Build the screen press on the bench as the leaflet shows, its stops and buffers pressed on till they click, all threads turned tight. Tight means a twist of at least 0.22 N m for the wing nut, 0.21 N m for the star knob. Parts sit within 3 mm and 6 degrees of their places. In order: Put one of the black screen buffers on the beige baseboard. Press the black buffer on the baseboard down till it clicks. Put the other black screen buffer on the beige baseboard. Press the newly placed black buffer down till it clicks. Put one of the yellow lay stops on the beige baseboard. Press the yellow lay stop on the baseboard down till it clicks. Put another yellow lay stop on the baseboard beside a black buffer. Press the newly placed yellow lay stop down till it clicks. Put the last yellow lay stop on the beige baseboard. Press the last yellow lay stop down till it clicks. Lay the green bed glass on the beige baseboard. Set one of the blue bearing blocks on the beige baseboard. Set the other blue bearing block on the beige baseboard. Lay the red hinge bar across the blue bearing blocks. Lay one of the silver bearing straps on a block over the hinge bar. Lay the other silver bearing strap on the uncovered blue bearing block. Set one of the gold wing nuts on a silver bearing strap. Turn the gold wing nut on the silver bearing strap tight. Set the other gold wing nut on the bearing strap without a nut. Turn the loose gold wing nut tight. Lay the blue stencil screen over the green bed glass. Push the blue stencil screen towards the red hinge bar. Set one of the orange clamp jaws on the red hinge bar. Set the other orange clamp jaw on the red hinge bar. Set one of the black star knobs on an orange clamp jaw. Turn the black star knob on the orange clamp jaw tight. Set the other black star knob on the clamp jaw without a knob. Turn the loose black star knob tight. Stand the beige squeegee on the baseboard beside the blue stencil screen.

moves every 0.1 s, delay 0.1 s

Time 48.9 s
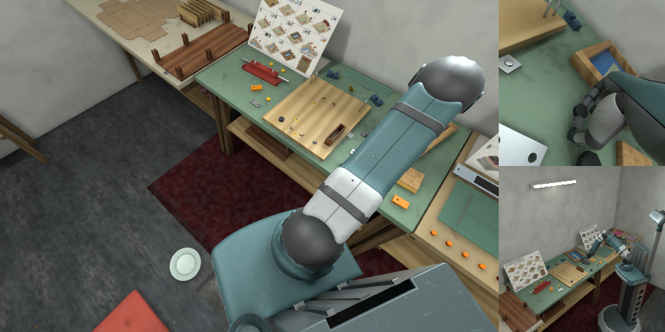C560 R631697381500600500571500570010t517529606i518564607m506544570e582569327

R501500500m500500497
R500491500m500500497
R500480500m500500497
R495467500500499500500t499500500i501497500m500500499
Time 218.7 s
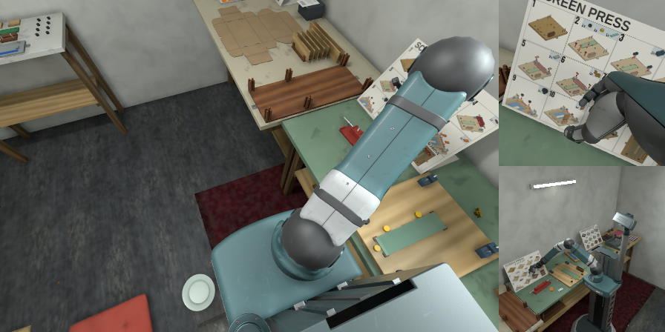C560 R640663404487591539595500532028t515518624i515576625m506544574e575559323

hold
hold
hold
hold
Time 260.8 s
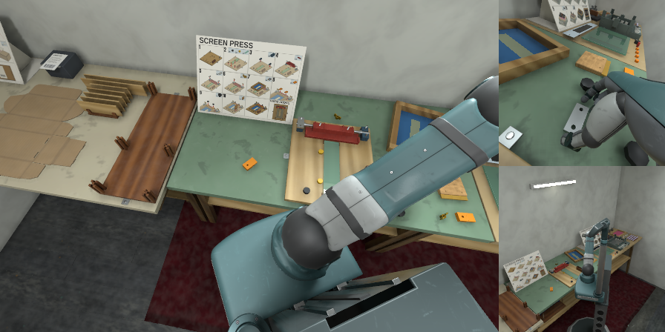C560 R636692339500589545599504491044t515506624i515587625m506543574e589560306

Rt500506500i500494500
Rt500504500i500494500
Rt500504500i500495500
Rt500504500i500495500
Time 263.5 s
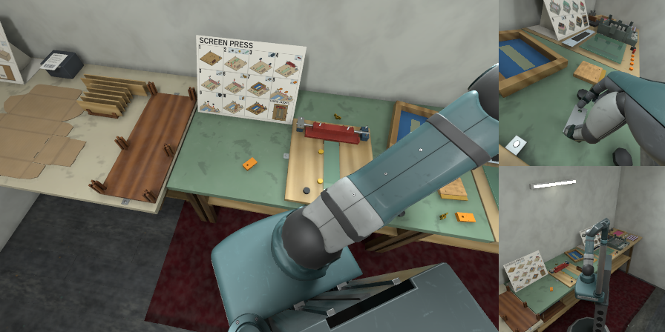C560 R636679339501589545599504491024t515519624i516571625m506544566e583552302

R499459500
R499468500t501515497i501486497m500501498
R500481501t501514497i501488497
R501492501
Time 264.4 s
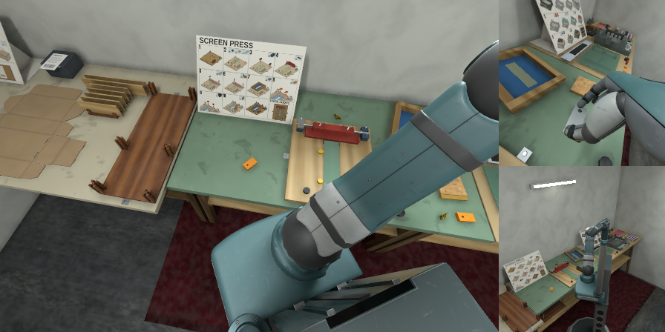C560 R636662339500589545599504491024t515519624i516572625m506545563e568540295

B500500519
R499501500 B500500531
R499501501 B500500541
B500500550
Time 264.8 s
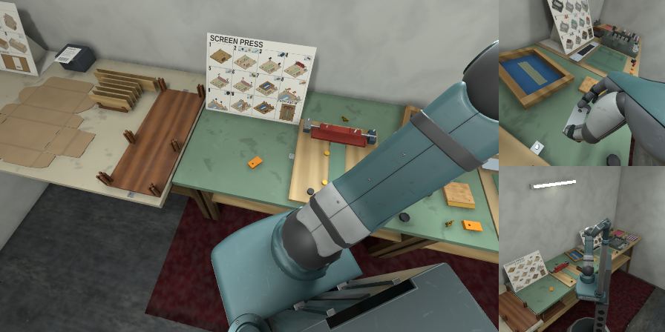C560 R636662339500589545599504491024t515519624i516572625m506545563e568540295

B500500558
B500500565
B500500571
B500500577
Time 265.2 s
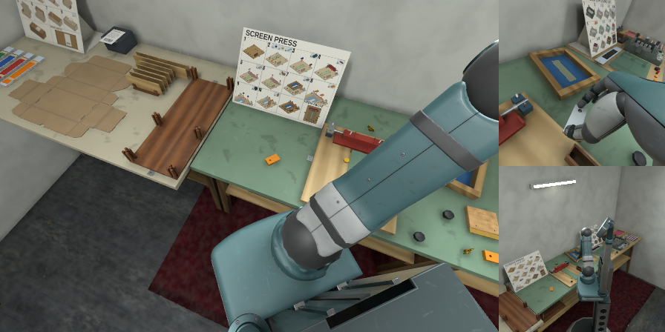C560 R636662339500589545599504491024t515519624i516572625m506545563e569540294

R499501501 B500500581
B500500583
B500500584
B500500584
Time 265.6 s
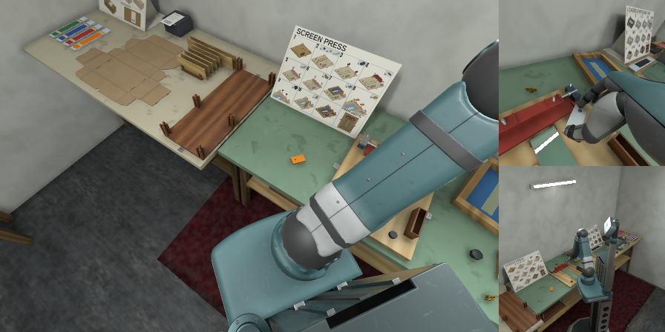C560 R636662339500589545599504491024t515519624i516572625m506545563e569540294

B500500583
R500501500 B500500579
B500500575
B500500569
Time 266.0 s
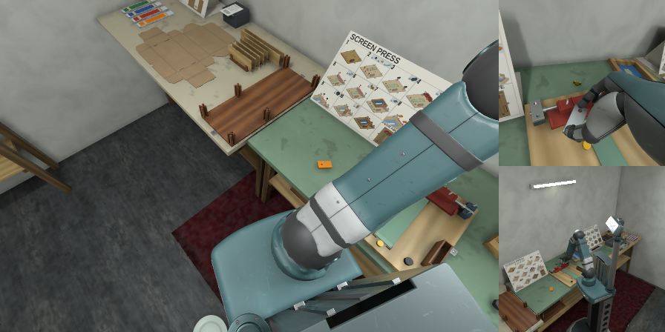C560 R636662339500589545599504491024t515519624i516572625m506545563e569540294

R500501500 B500500562
B500500555
B500500547
R500501500 B500500537
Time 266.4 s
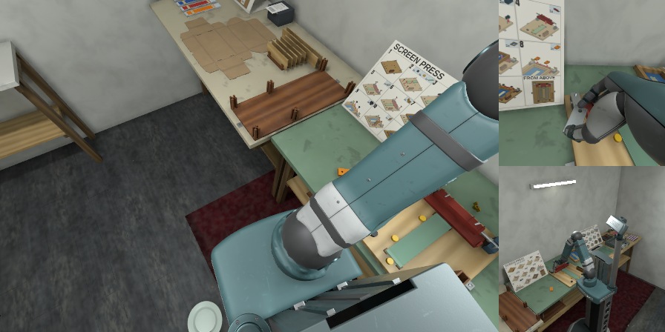C560 R636662339500589545599504491024t515519624i516572625m506545563e569540295

B500500526
R500501499 B500500515
R501501499
hold
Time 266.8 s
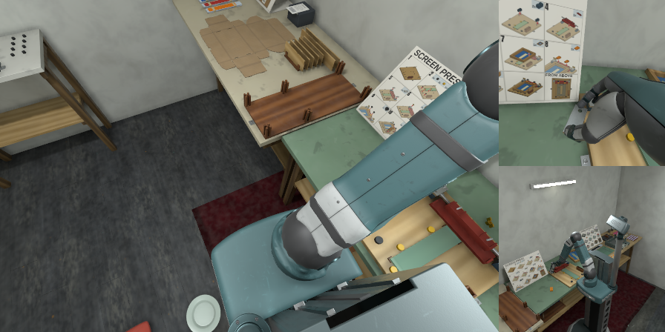C560 R636662339500589545599504491024t515519624i516572625m506545563e568540295

hold
hold
hold
B496500500
B490500500
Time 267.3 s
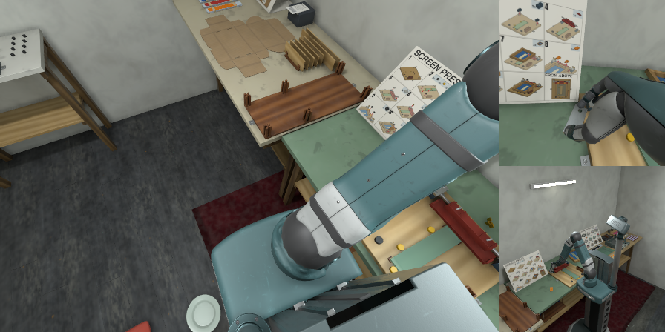C560 R636662339500589545599504491024t515519624i516572625m506545563e568540295

B484500500
B478500500
B472500499
B466500499
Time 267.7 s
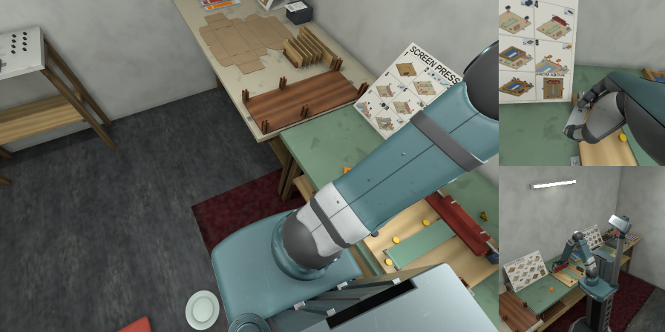C560 R636662339500589545599504491024t515519624i516572625m506545563e568540296

B460500499
B455500499
B450500498
B446500498
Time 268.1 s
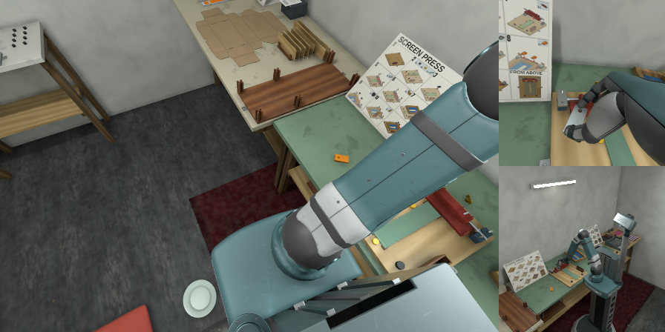C560 R636662339500589545599504491024t515519624i516572625m506545563e567540297

B441500498
B437500498
B434500498
B431500498
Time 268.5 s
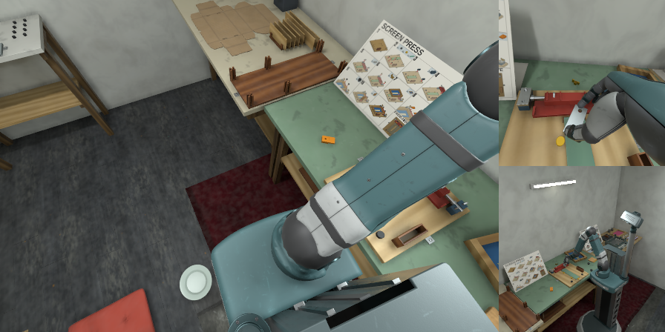C560 R636662339500589545599504491024t515519624i516572625m506545563e567540298

B428500498
B426500498
B424500498
B423500498
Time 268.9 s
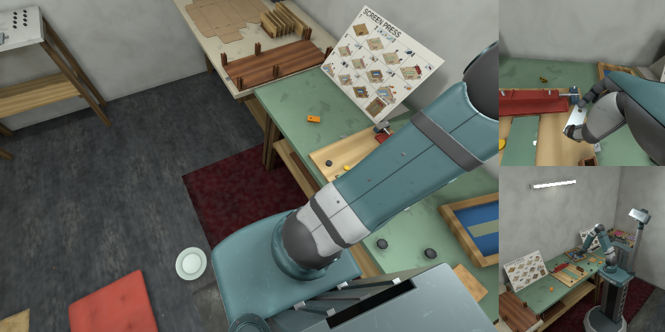C560 R636662339500589545599504491024t515519624i516572625m506545563e567540299

B422500498
B423500498
B424500498
B424500497
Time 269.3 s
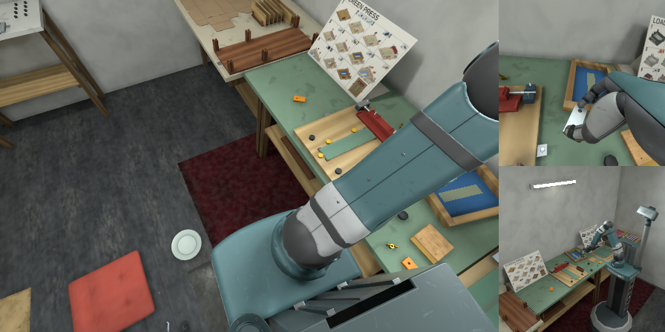C560 R636662339500589545599504491024t515519624i516572625m506545563e567540299

B426500497
B428500498
B431500498
B434500498
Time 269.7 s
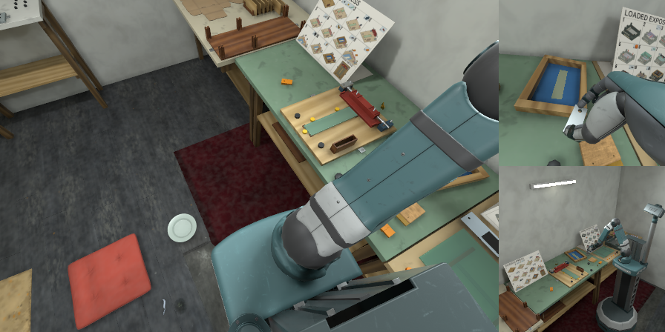C560 R636662339500589545599504491024t515519624i516572625m506545563e567540299

B437500498
B441500498
B445500498
B450500498
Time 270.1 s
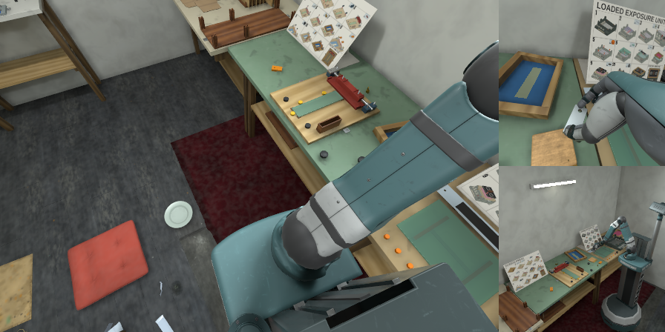C560 R636662339500589545599504491024t515519624i516572625m506545563e567540298

B455500499
B460500499
B465500499
B471500499
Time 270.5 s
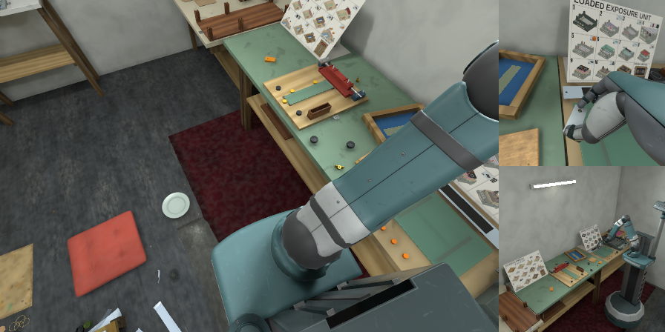C560 R636662339500589545599504491024t515519624i516572625m506545563e567540297

B477500500
B483500500
B489500500
B496500501
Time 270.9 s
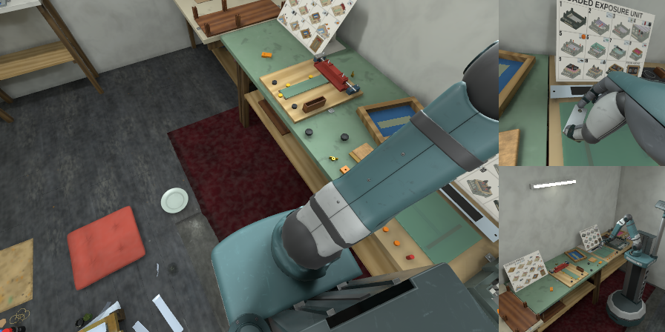C560 R636662339500589545599504491024t515519624i516572625m506545563e568540296

B500500512
B501500528
B500500542
R500501499 B500500541
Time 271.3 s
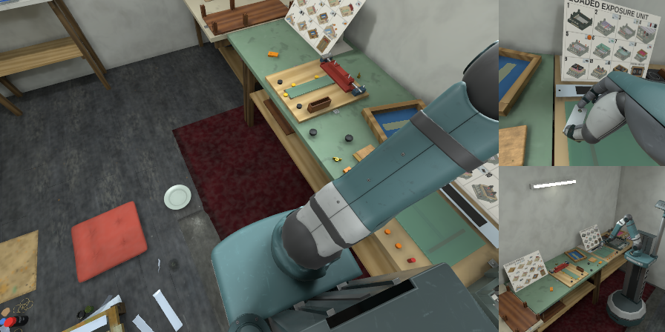C560 R636662339500589545599504491024t515519624i516572625m506545563e569540294

B500500528
hold
hold
hold
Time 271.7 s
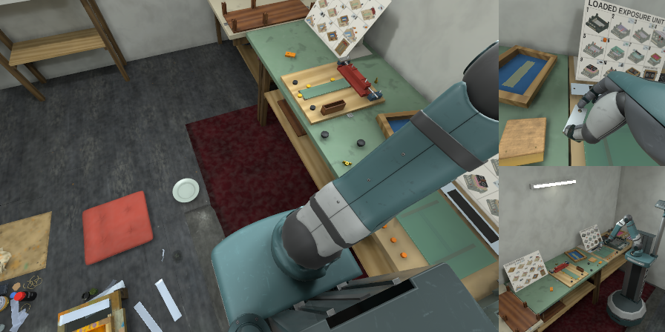C560 R636662339500589545599504491024t515519624i516572625m506545563e568540295

R501500512500498500500 B500500500
R502499525500495500500
R503501539500493500500
R504503548501492500500t501515497i501486496
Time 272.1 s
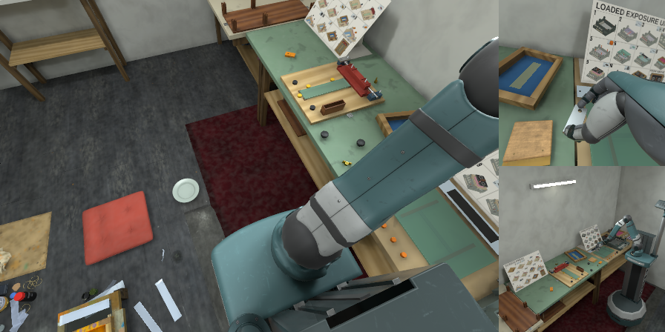C560 R637662345498589545600504495024t515519624i516572625m506545563e568541297

R504504554501492500500t501518496i501483495
R503504556501492500500t502521495i502480494
R503505556501492500500t502524494i503477493
R503505556501492500500t502527493i503474492
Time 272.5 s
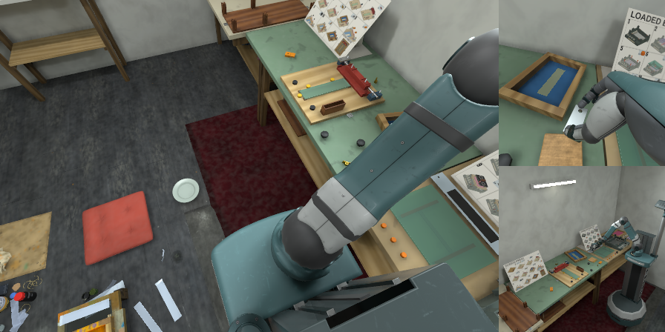C560 R638663367493589545600505507024t515519624i515572625m506545563e572546306

R503506555501493500500t503530491i504471490
R503506555502493500500
R503506555502494500500
R503506556501494500500
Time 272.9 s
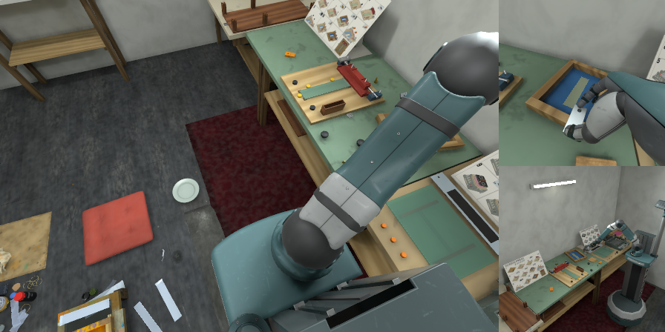C560 R640665390488588545598505517024t515519624i518572625m506545563e575554316

R503506555501494500500
R504506555501495500500
R504506555502495500500
R504507555502495499500
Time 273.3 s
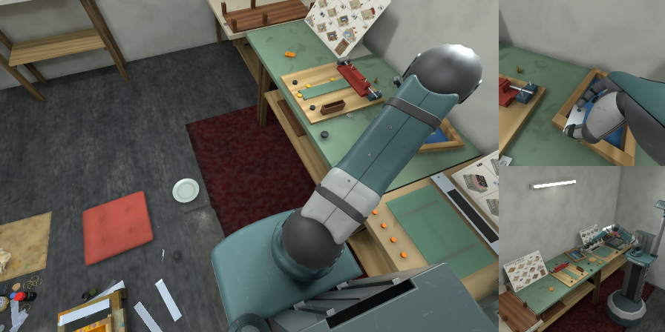C560 R641668413484588544597505525024t515519624i518572625m506545563e577565327

R504508554502496499500
R504508553501496500500
R504508552501497500500
R504508549502497500500
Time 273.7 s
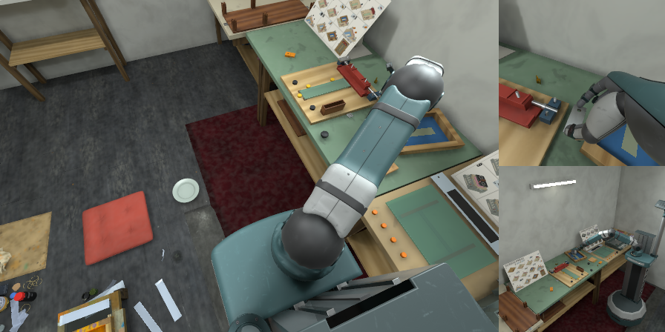C560 R643670435481588544595505531024t515519624i518572625m506545563e579580338

R503509540502498500500
R502508528
R502505514501499499500
hold
